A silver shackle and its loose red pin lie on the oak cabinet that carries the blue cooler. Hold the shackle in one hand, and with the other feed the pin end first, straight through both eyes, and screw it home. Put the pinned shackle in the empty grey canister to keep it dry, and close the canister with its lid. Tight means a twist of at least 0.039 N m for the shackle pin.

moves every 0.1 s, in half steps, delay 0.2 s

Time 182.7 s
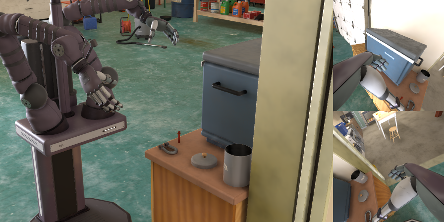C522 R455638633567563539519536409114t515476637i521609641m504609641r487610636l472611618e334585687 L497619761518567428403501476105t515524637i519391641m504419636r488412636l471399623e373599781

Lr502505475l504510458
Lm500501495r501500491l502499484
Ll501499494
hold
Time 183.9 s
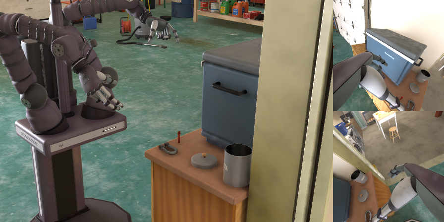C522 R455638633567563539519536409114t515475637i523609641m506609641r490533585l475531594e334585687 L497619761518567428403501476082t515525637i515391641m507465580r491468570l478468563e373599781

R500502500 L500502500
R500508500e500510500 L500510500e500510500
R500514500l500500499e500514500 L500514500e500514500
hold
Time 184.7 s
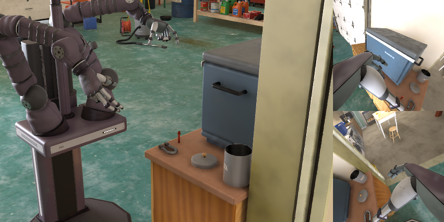C522 R455640633567563539519536409114t515475637i524609641m506609641r491532571l478532563e334587687 L497621760518567428403501477082t515525637i515391641m507465580r491468570l478468563e373600781

R541540537482466498500t500511502i500488500m500488500
R543542541482462498500t500513500i500489500m500488500
R543544541482460498500t500512500i500488500m500488500
R543544541482460498500t500501500i500499500m500499500
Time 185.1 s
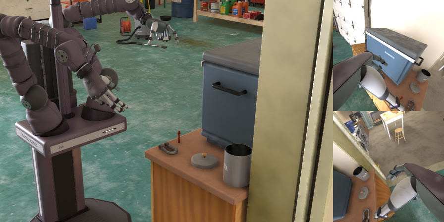C522 R458644637562565543530530410097t515486640i524598641m506598641r491532571l478532563e337586686 L497621760518567428403501476082t515525637i515391641m507465580r491468570l478468563e373600781

R545542542482460496500t500510501i500494500m500494499r500500498l500500499
R545544542482460496500t500504500m500496500r500500499l501500500
R545542542480462497500t500512500i499493499m500493499r500500499l500500499
R545542542480462497500t500499499i500499500m500498500r500500501l500500501
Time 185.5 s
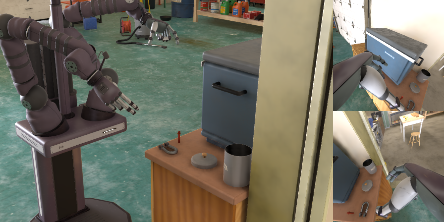C522 R465651644553569549550521416082t515493640i524591641m506591641r491532570l478532563e344586682 L497621760518567428403501476082t515525637i515391641m507465580r491468570l478468563e373600781

R545542542480462497500t500510500i500494500m500494500r500500499l500500499
R545544542482460498500t500496500i500501501m500501501r500500501l500500501
R544544543482460498500i500502500
R544544543480460497500
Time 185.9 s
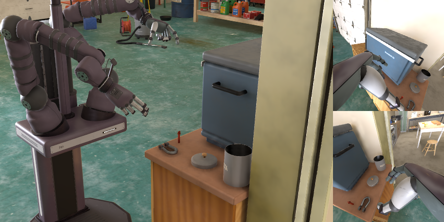C522 R473660653541575552571510430065t515503640i524583641m506583640r491532570l478532562e353587678 L497621760518567428403501476082t515525637i515391641m507465580r491468570l478468563e373600781

R544542543482460496500
R544542543482462496500
R544542543483462497500
R543542545480462497500
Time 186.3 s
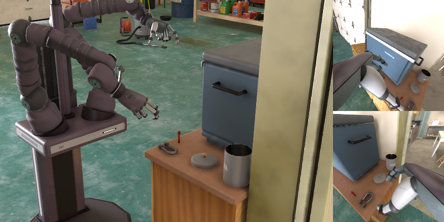C522 R480668659530580552585503447070t515500640i524585641m506585641r491532570l478532563e362590672 L497621760518567428403501476082t515525637i515391641m507465580r491468570l478468563e373600781

R543542545480460497500
R545542546480460497500
R545544546483462497500
R545544546482462496500
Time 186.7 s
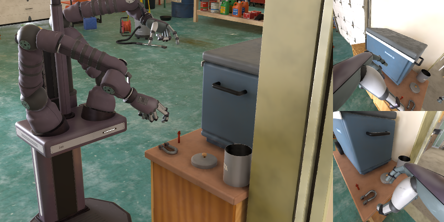C522 R488677668518586547596495472071t515499640i524585641m506585641r491532570l478532563e372594667 L497621760518567428403501476082t515525637i515391641m507465580r491468570l478468563e373600781

R543544545482462496500
R543542545480460497500
R541540544482462498500
R536538541483466497500
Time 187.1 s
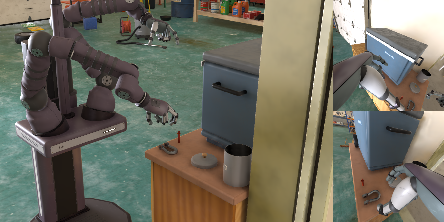C522 R496685676509591540600492497071t515499640i524585641m506585641r491532570l478532563e383600663 L497621760518567428403501476082t515525637i515391641m507465580r491468570l478468563e373600781

R523526528489478498500
hold
hold
hold
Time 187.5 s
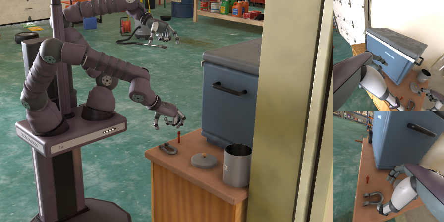C522 R502692682502595532598492519071t515499640i524585641m506585641r491532570l478532563e393606662 L497621760518567428403501476082t515525637i515391641m507465580r491468570l478468563e373600781

hold
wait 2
R497496501
hold
hold
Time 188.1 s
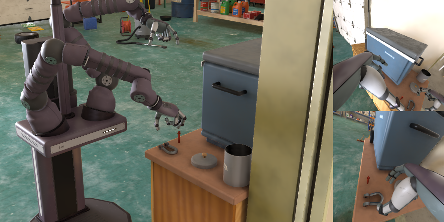C522 R502693683502595532598492520071t515499640i524585641m506585641r491532570l478532563e393606662 L497621760518567428403501476082t515525637i515391641m507465580r491468570l478468563e373600781

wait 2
L498506499498500503500
L502522492496502510500e513494517
L507550481494504522500e526488537
L509578466491508534500e544480558
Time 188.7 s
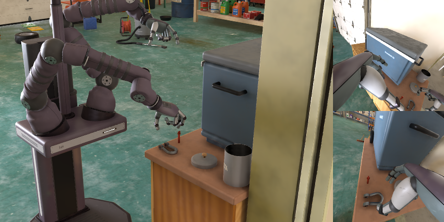C522 R502692683502595532598492520071t515499640i524585641m506585641r491532570l478532563e393606662 L497621760518567428403500476082t515525637i515391641m507465580r491468570l478468563e373600781

L511596460497510536500e556478569
L517598464511516521500e559482576
L525592466524522499500e559488580
L530584462532528482500e560494579
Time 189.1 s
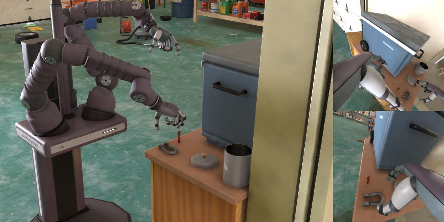C522 R502692683502595532598492520071t515499640i524585641m506585641r491532570l478532563e393606662 L498633755503566425403482481082t515525637i515391641m507465580r491468570l478468563e379597790

L527576448534534472500e563496574
L519566434532540468500e565498566
L509554424526544465500e566498557
L500542420521544466500e562500545
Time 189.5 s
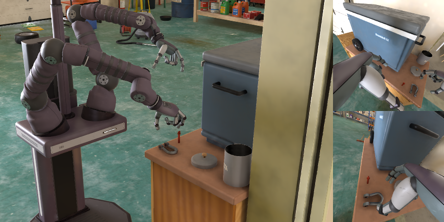C522 R502692683502595532598492520071t515499640i524585641m506585641r491532570l478532563e393606662 L503650749495578437401489494082t515525637i515391641m507465580r491468570l478468563e391596805

L489530425515540472500e552500534
L485520439509532477500e539500524
L487510457505522484500e526500516
L490504478
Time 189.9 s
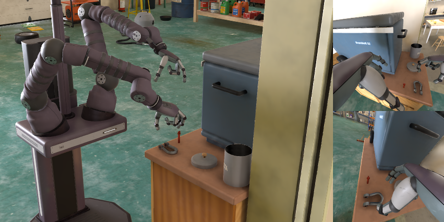C522 R502692683502595532598492520071t515499640i524585641m506585641r491532570l478532563e393606662 L504659736496587451402507521082t515525637i515391641m507465580r491468570l478468563e402595813

L494500491500504496500
hold
hold
hold
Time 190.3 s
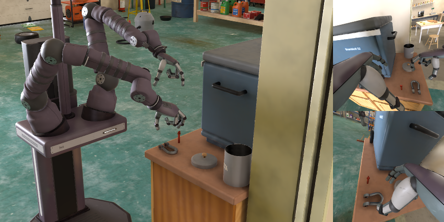C522 R502692683502595532598492520071t515499640i524585641m506585641r491532570l478532563e393606662 L503661730497588453406513530082t515525637i515391641m507465580r491468570l478468563e405595815

hold
hold
L496498502
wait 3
R497506501 L496504500t500493502i500508500
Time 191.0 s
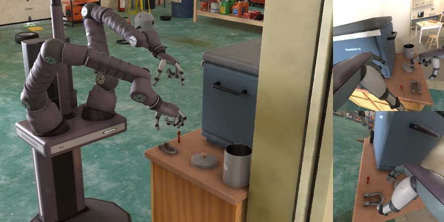C522 R502692683502595532598492520071t515499640i524585641m506585641r491532570l478532563e393606662 L503661731498588453406514530082t515525637i515391641m507465580r491468570l478468563e405595815

R497514501 L496512500t500489502i500512500
R497516501 L496514500t500486502i500512500
R498512499 L497512501t500488501i500512500e501494491
R497506501 L497506501i500512500e500494493
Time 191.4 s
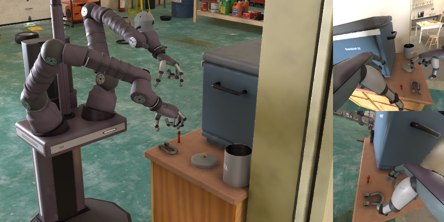C522 R502694683501595532598492520071t515499640i524585641m506585641r491532570l478532563e393606662 L503662730498588453406514530069t515517639i515401641m507465580r491468570l478468563e405595815

R497502501 L497502501i500512500e499496494
Lt500495498i500512500e499498497
Lt500491499i500512500
Lt500489500i500512500
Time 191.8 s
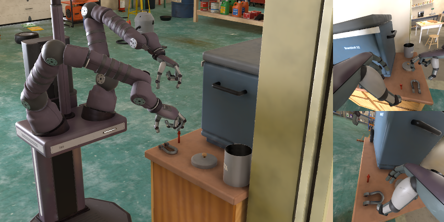C522 R502696683502595532598492520071t515499640i524585641m506585641r491532570l478532563e394607662 L503663730498588453406514530051t515506640i515416641m507465580r491468570l478468563e405594814

Lt500489500i500512500
Lt500491500i500512500
Lt500493500i500507500
Lt500494500i500505500
